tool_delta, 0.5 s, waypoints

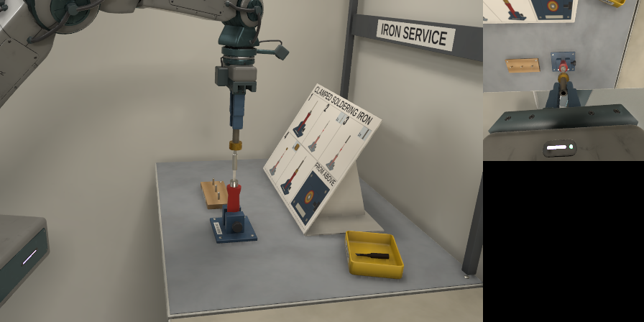R -3 251 950, -1 100 0, 25 0 -97, 13. Camera 504, 1 33 94, 100 -3 0

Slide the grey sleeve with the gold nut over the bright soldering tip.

R501500549501500499487
